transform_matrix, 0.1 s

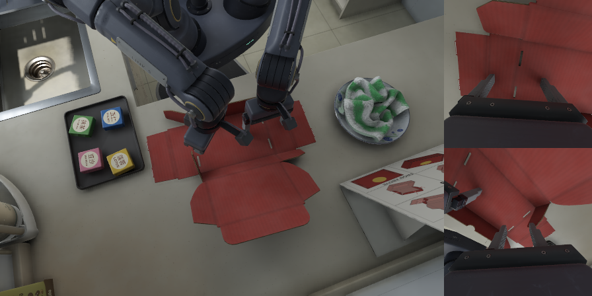R 428 -320 102, -8 -4 -100, 42 -91 0, 48. L 471 -146 16, 10 -4 -99, -34 -94 0, 100. Base. Camera 658 -453 748, -27 22 -94, 63 78 0
right matrix: 0.903 0.421 -0.085 0.428 0.419 -0.907 -0.040 -0.320 -0.094 0.001 -0.996 0.102; gripper: 0.048
left matrix: 0.936 -0.337 0.098 0.471 -0.336 -0.941 -0.036 -0.146 0.104 0.001 -0.995 0.016; gripper: 0.100
base: 0.000 0.000 0.000

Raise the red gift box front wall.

right matrix: 0.984 0.040 -0.172 0.439 0.043 -0.999 0.012 -0.339 -0.172 -0.020 -0.985 0.103
left matrix: 0.934 -0.343 0.096 0.470 -0.342 -0.939 -0.035 -0.145 0.102 0.000 -0.995 0.005
